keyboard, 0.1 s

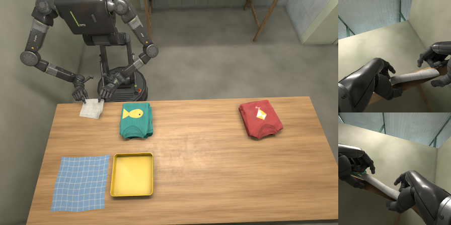R -564 1076 579, 47 37 -80, 1 -91 -42, 35, tips 15 13 124, 15 81 125, 6 44 75, -10 40 66, -21 39 59. L -461 1062 581, -41 38 -83, -2 90 43, 31, tips 15 -16 124, 15 -78 125, 7 -44 75, -10 -40 66, -21 -39 60. Base. Camera 1074, -1 91 42, 100 1 0

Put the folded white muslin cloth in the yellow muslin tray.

R> r2 x3 thumb 0 3 0 index 0 -3 0 middle 0 0 -1 L> r1 x2 thumb 0 -2 0 index 0 2 0
